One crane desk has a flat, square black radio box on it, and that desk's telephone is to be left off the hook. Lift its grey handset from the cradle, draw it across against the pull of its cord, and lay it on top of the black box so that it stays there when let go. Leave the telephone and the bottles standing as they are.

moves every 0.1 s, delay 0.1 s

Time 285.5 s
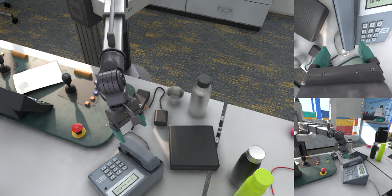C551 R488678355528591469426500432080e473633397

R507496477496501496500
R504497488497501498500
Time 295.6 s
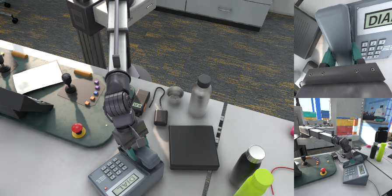C551 R493688344531588464425500434044e476645387

R500475500e500478500
R499482500e501481498
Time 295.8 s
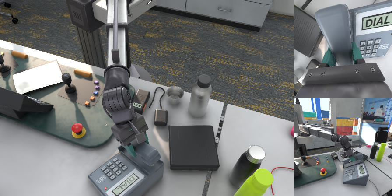C551 R494683345532587463425500434044e476640388

R500491500
hold
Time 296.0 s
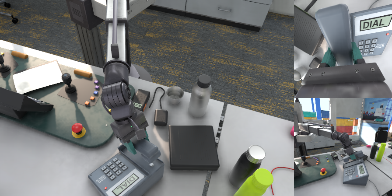C551 R493678345531588464425500434044e476635387

R500501500
hold
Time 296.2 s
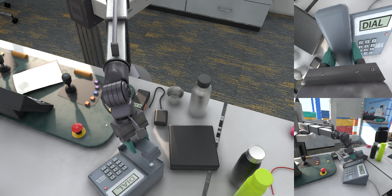C551 R494678344531588464425500434044e477635387

hold
R510502502502500502500
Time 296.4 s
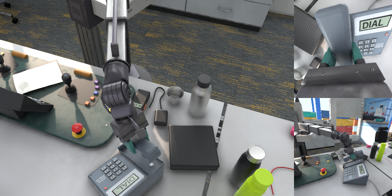C551 R493678344531588464425500434044e476635387

R521504505504500504500
R534506507507499506500
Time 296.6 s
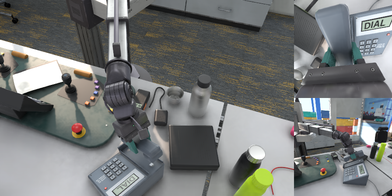C551 R496678345530589465424500434044e478635387

R542507509508499507500
R547507510509499508500
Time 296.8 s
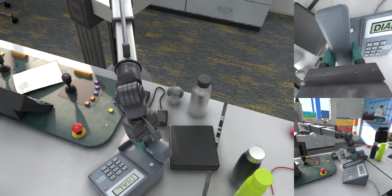C551 R504680347526592470425500434044e485635386

R547506510509499507500
R547506510509499507500
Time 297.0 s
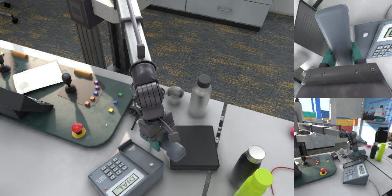C551 R514681349520595476425499433044e497635385

R548505510509499508500
R548504510509499508500
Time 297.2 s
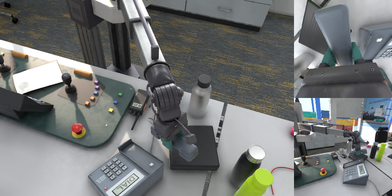C551 R524683351515597483426499433044e507635384

R546502510509499507500
R543501509509499506500
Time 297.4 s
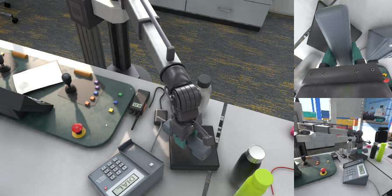C551 R534683353509599489427499432044e519635383

R539501508508499506500
R531501507506499505500
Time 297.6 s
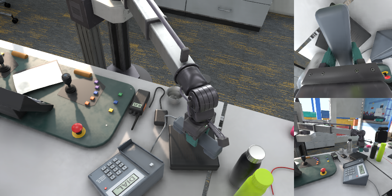C551 R543684355504600495427500431044e530635381

R521500505504499504500
R506500504503497501500
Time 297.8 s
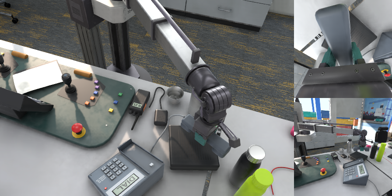C551 R548684356501600498428500431044e538635380

R493500503502493500500
R485500504501489500500
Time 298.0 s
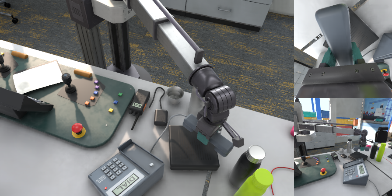C551 R550684357500600500431500428044e540635380

R482500504500488500500
R484500503500489500500
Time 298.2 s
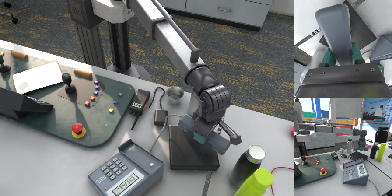C551 R546684358500600500438500422044e537635381

R489500503500492500500
R494500502500496501500
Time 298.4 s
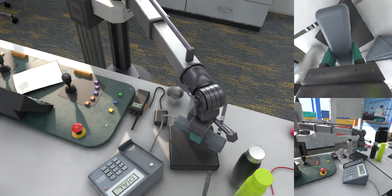C551 R543684359500600500444500417044e534635382

hold
hold
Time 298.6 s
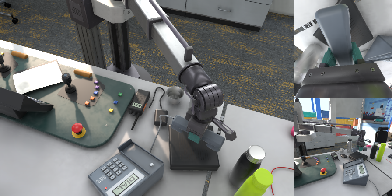C551 R542684359500600500446500416044e533635382

hold
R500502500e500503499
R500509500e500510499
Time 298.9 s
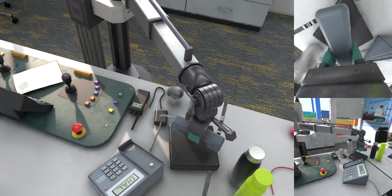C551 R542684359500600500446500416044e533635382

R500518500e500517500
R500524500e500522500
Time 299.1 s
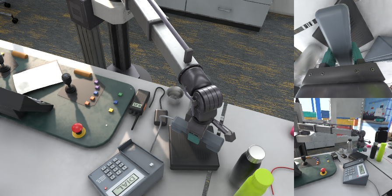C551 R542686359500600500446500416044e533636382

R500526500e500523500
R500525500e500522500
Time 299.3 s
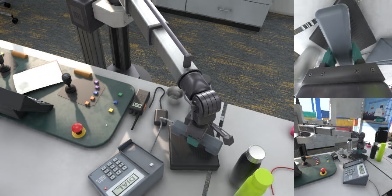C551 R542692359500600500446500416044e533641382

R500521500e500522500
R500513500e500514500
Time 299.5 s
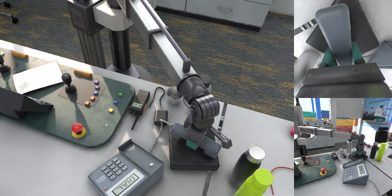C551 R542696359499600500446500416044e533647382

hold
hold
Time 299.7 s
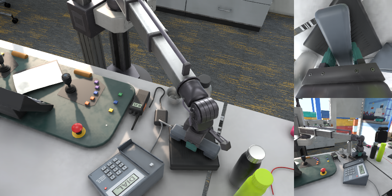C551 R542698359499600500446500416044e533650382

hold
hold
R501501500500500500536
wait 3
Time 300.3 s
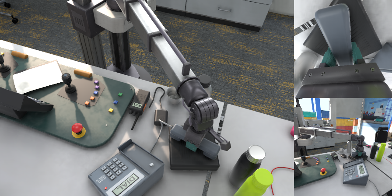C551 R542698359499600500446500416044e533650382

hold
hold
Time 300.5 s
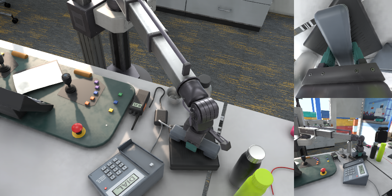C551 R542699359499600500446500416053e533650382

hold
hold
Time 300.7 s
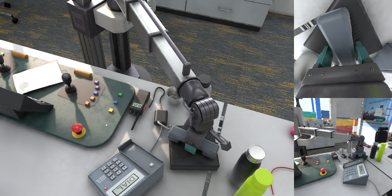C551 R542699359499600500446500416071e533650382

hold
hold
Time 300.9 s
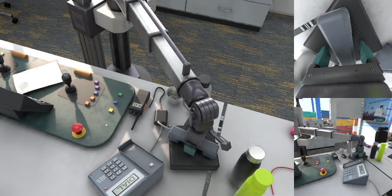C551 R542699359499600500446500416080e533650382

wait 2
R499499500
R499496500e499496500
R500490500e499490500
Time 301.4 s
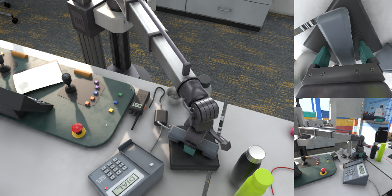C551 R542698359499600500446500416080e533650382

R500483500e500483500
R500476500e500479500
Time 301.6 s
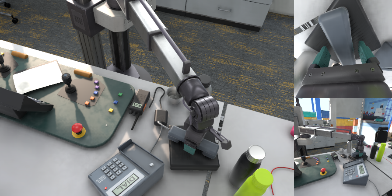C551 R542696359500600500446500416080e533648382

R500471500e500477500
R500471500e500477500
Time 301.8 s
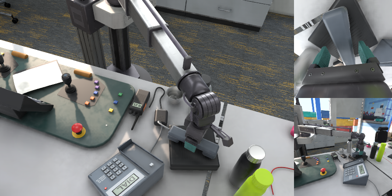C551 R542691359499600500446500416080e533643382

R500472500e500478500
R500471500e500478500
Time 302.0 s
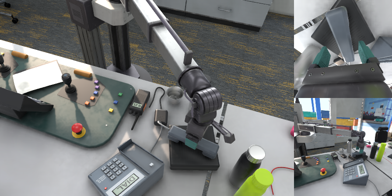C551 R542686359499600500446500416080e533638382

R500471500e500478500
R500471500e500478500
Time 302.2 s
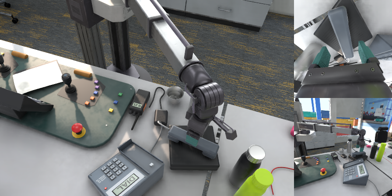C551 R542681359499600500446500416080e533633382

R500471500e500478500
R500471500e500478500
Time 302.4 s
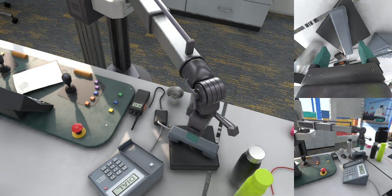C551 R542676359499600500446500416080e533628382

R500471500e500478500
R500473500e500478500
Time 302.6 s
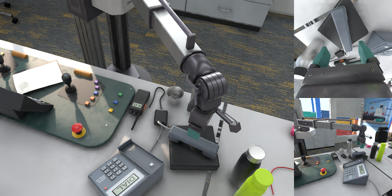C551 R542671359499600500446500416080e533623382

R500478500e500478500
R500486500e500486500
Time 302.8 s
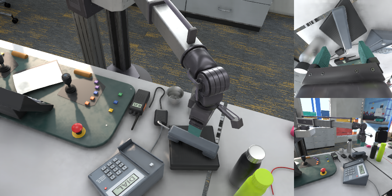C551 R542666359499600500446500416080e533618382

hold
hold
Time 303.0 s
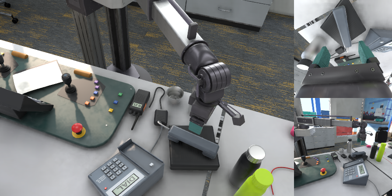C551 R542663359499600500446500416080e533615382

hold
hold
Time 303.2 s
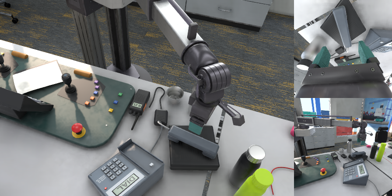C551 R542664359499600500446500416080e533615382

hold
hold
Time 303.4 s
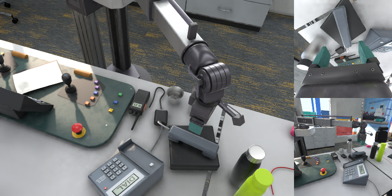C551 R542664359499600500446500416080e533615382

hold
hold
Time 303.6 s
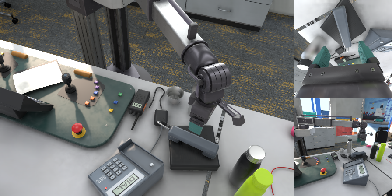C551 R542664359499600500446500416080e533615382

hold
hold
